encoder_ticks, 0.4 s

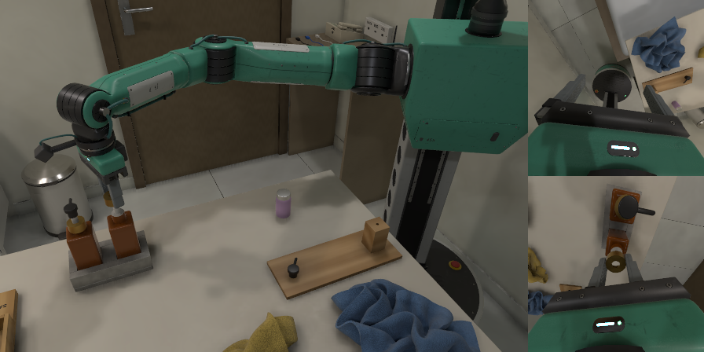R joints 120 77 -117 58 -86 96 -161, 508 -782 198, -1 0 -100, -63 -78 0, 34. L joints 122 20 -96 85 -61 98 -115, 572 46 374, 0 0 -100, 0 -100 0, 110. Torso joints 564. Base. Camera 1118 -375 740, -79 -12 -60, -14 99 -1
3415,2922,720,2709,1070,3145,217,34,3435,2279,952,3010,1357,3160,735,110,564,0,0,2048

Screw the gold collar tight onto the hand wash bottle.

3391,2934,721,2723,1077,3115,221,24,3435,2279,952,3010,1357,3160,735,110,564,0,0,2048
